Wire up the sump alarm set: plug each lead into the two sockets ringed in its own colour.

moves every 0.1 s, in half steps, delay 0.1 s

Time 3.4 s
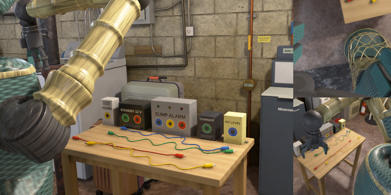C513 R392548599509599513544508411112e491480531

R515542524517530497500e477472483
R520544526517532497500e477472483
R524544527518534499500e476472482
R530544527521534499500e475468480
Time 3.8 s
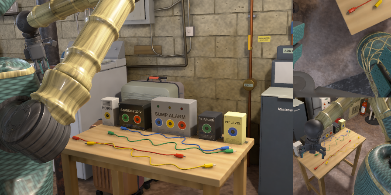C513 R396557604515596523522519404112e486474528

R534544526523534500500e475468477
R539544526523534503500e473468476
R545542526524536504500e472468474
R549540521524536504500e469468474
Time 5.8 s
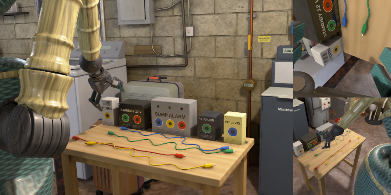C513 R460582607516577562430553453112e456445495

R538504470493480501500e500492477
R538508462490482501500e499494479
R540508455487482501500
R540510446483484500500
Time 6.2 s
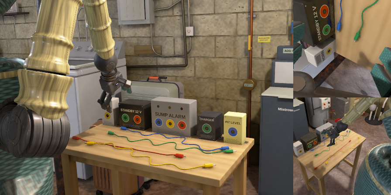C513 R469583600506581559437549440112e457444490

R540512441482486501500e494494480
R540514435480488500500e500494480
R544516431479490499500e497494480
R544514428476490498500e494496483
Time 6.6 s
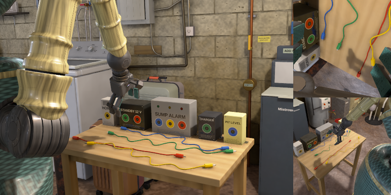C513 R478586586501588547443539428112e458443485

R543512427476492498500e493496484
R543510427475494497500e492494486
R543510427476496496500e493496487
R543508427476496496500e493496487
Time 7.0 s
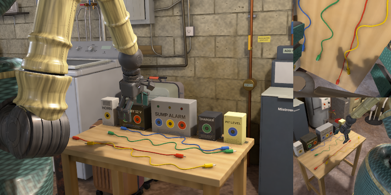C513 R487589570500595531448527419112e458442480

R538506428476498496500e492496489
R538504431477498494500e493496490
R536502437479500496500e494496491
R533500439479500496500e493498493
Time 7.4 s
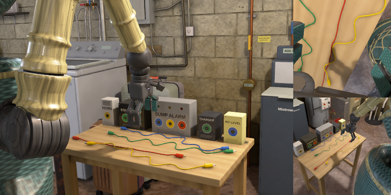C513 R495590555502599516449515415112e458441477

R530500442480500494500e493498493
R527498448483500494500e494498494
R526498455486500494500e494498497
R521498462487500496500e496498499
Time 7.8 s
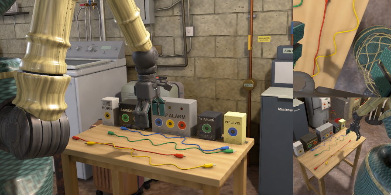C513 R502590543505600504450506414112e458441474

R516498468489500497500e497498500
R513498473492502497500e497500500
R511498480492502497500e496500501
R507498487
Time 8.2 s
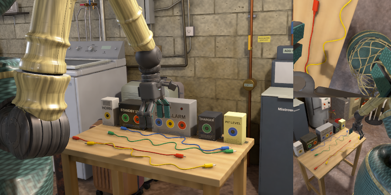C513 R505589537507600497449501414112e458440474

R503500494
hold
R500500500
hold
hold
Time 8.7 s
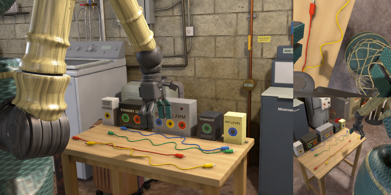C513 R506589536507600496449500414112e457441474

R508516509500500500460
R520534520500500500460
R537556543499498499460
R548568560499498499460e565540591
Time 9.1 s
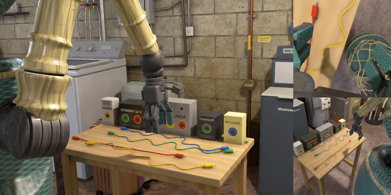C513 R510596540508600496450500414069e463444483

R552578567500498500460
R551580562
R534570543
R513552521
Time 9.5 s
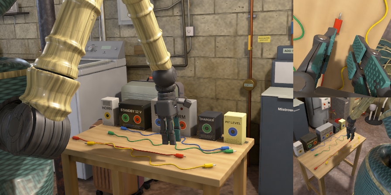C513 R520613553507600495450499413030e477454502

R503526506
R500508500
hold
hold
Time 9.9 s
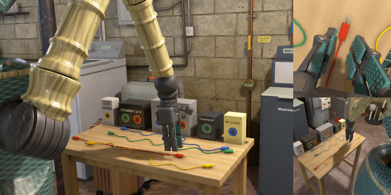C513 R520616553507600496450500413030e478456505

hold
hold
R501502501
R503506500
R504508499
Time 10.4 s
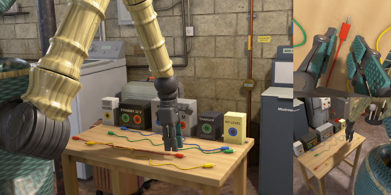C513 R520617553508600496450500413030e479457505

R504510499501500499500
R503510500
R501512501
R501512501
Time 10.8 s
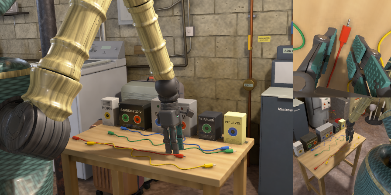C513 R521619553508600496450501413030e480458507

R500510500
R499510499
R499512499
R500512500
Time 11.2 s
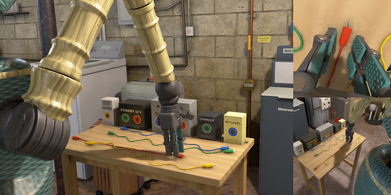C513 R521622553508600496450501413030e481459509

R500512500
R500510500
R500510500
R500500500
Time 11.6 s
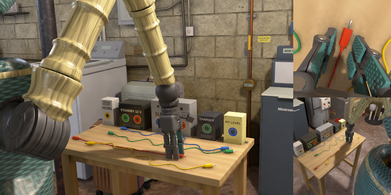C513 R521623553508600496450501413030e482460510

hold
hold
hold
hold
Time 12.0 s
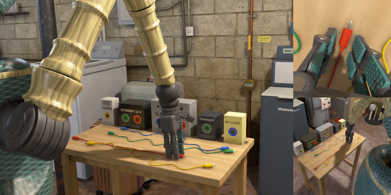C513 R521623553508600496450501413030e481460510

hold
R499500501500500500470
hold
hold
hold
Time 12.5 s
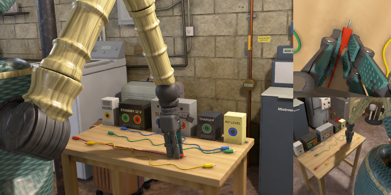C513 R521623553508600496450501413014e481460510

R500494500
R496472504500496500500
R493452513500486500500
R493442530500462500500
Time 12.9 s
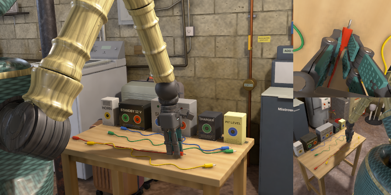C513 R520618554508600497454501411014e479457507

R496446549500438500500
R500464562500426500500e541502459
R504480566500424500500e558516471
R505492568500422500500e567526479
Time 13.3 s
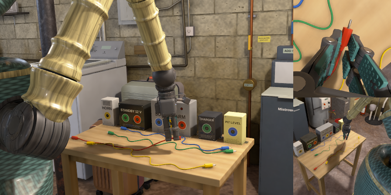C513 R520610567509600501504501400014e486457499

R504496566500420500500
R505498568500420500500
R508502568500422500500
R511506571501424501500e581556496
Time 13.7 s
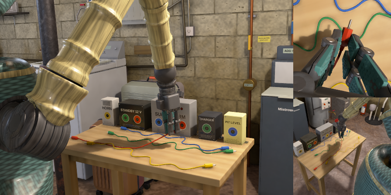C513 R521609581508600505559500419014e501465496

R514510571501432501500e578562502
R518512561500452500500e557554512
R517512545500472500500e535538516
R508506523501488499500
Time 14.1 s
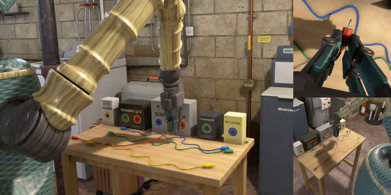C513 R525611594505600507585500447014e513476498

R503502506501496499500
hold
hold
hold
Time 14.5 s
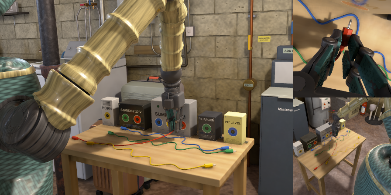C513 R526612595505600508586500448014e514477499

R500500506
R501500510
R504500510
R506498509
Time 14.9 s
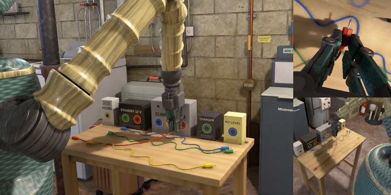C513 R526612596505600508585500448014e514477500

R506498509
R506500511
R506500511
R504500510
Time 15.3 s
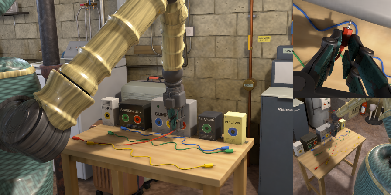C513 R527612598505600508585500448014e514479501

R504498510
R504500510
R506500511501500501500
R506498511
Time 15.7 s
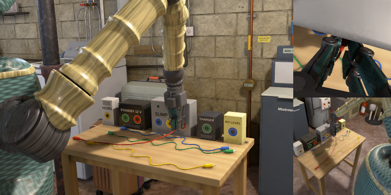C513 R529612600505600508585500448014e515480502

R507498513
R507498516
R508500517
R508500517
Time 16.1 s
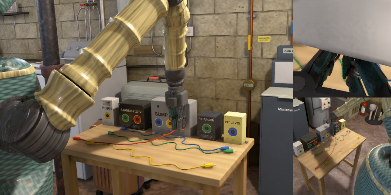C513 R530612601504600507585500448014e516481503

R506500514
R499500501501500499500
hold
hold
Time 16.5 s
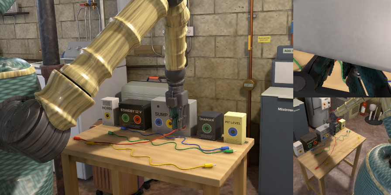C513 R530612601505600507585500448014e515480503

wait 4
R497498500
hold
R496498499
hold
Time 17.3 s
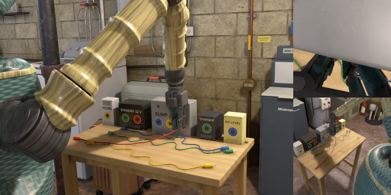C513 R530612601505600508585500448014e515480503

hold
R500498500500500500500
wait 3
R499500499500500500516
hold
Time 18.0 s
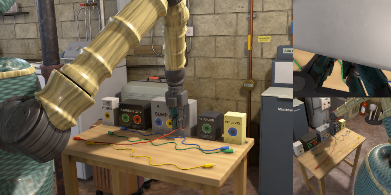C513 R529612601505600508585500448018e515480503

hold
R499498501
R499490499
R497470492
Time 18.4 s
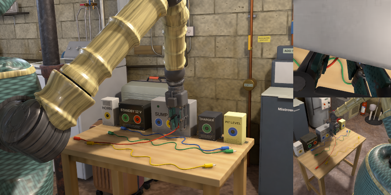C513 R529611601505600508585500448030e515480503

R506452477500508500491
R528444452500524500500
R551454429499538501500e495466435
R564478417499548501500e500478441
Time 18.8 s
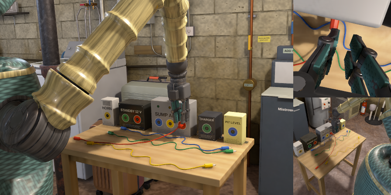C513 R535601592505600507576500435021e513473493

R572500417497554503500
R574512418497556503500
R574516418497556503500
R572522420499556501500e507498479
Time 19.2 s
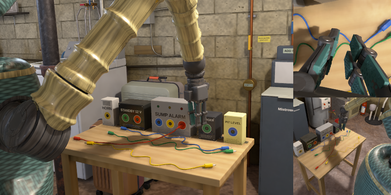C513 R551602574505600503544501410021e513471484

R571530421499554501500e513504482
R570540425499548501500e517512486
R558546437499540501500e518518496
R536548459499526501500e517518509
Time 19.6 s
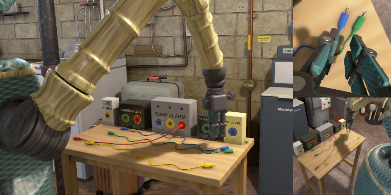C513 R565611558503600501509501400021e517473480

R516542482499512499500e513516516
R503522497499504499500e506508511
hold
hold
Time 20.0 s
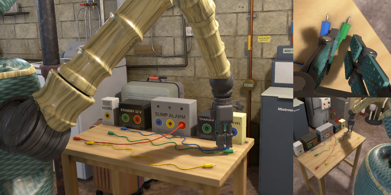C513 R567616556503600501503501400021e519475482

hold
R503512503
R504522504500502500500
R504528504
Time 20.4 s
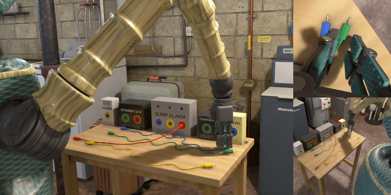C513 R568619556503600501502501400021e520477484

R501528501
R500522500
R500516500500500500479
hold
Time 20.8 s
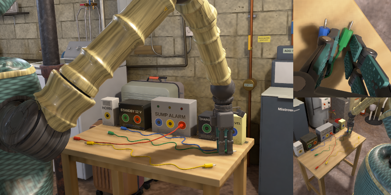C513 R568624556503600501502500400016e521479486

hold
R499502499
R497496500
R493474501500496500500
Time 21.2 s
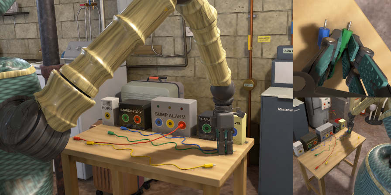C513 R568624556503600501502501400013e521479486

R489446506500486500500
R470434521500462500500e489478463
R453440538500438500500e497488463
R445464549500424500500e509502477
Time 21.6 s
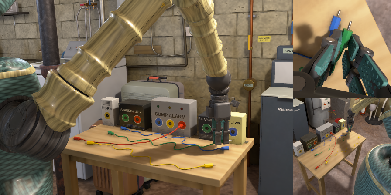C513 R562612561504600502528501404013e519475480

R442482558500420500500e517514492
R442498563499422501500e524524507
R449506568500426500500e527532519
R471514565501446501500
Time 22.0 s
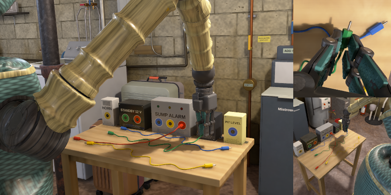C513 R550610574503600503577499436013e523479481

R496516552501468501500
R506510531501486501500
hold
hold
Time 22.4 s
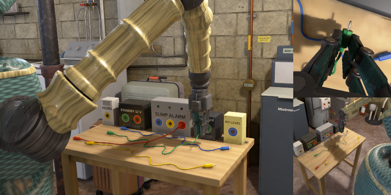C513 R550612581501600503585501448013e526483485

hold
hold
R501500501
R501500504
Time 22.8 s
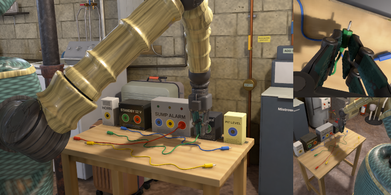C513 R550612581502600504585501448013e526483485

R504500507
R506500509
R504498510
R503498508
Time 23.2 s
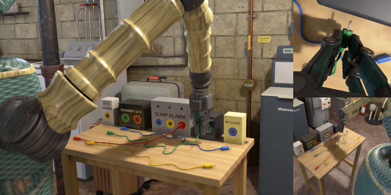C513 R551612583501600504585501448013e526484487

R506498509
R506500509
R504500510
R504500510
